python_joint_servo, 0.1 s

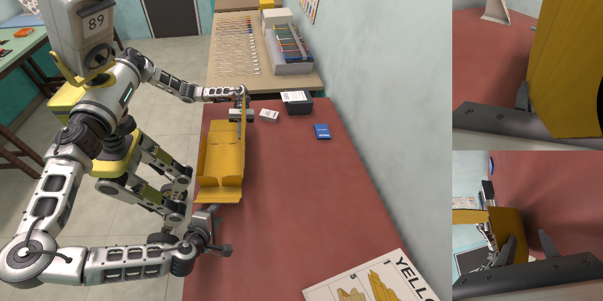R joints 95 84 -120 96 -26 50 -18, 421 -315 76, 29 79 -54, 2 -57 -82, 45. L joints 36 19 -25 78 -88 79 -66, 497 35 61, -2 -91 -41, -100 -1 6, 3. Torso joints 380. Base. Camera 504 -599 731, -8 64 -77, 100 4 -7
right.servo_j([1.661, 1.462, -2.086, 1.678, -0.449, 0.873, -0.316])
right.gripper.move(0.045)
left.servo_j([0.623, 0.330, -0.442, 1.354, -1.539, 1.387, -1.147])
left.gripper.move(0.003)
torso.move(0.380)
base.move(0.000, 0.000, 0.000)

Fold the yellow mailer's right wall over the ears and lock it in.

right.servo_j([1.679, 1.455, -2.069, 1.776, -0.509, 0.801, -0.211])
left.servo_j([0.635, 0.328, -0.468, 1.365, -1.572, 1.378, -1.123])
left.gripper.move(0.000)
